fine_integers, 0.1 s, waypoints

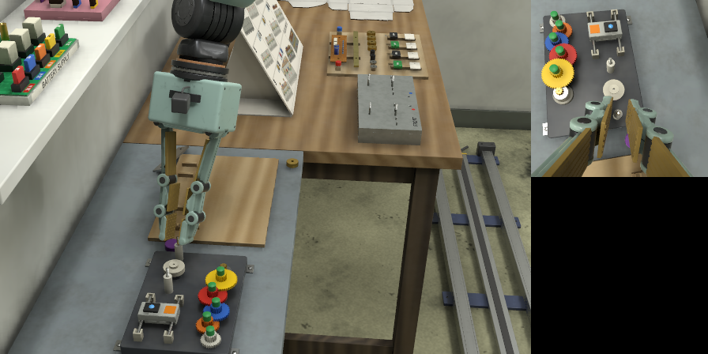R 782 -48 78, 12 41 -90, 96 -27 0, 21. Base. Camera 542 870 759, 9 -84 -53, -99 -10 0
78168,-4809,7818,-22556,-17146,-5059,2095,0,0,0

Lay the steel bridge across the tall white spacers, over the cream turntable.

78643,-6836,9437,-23542,-16114,-4688,2096,0,-1,0
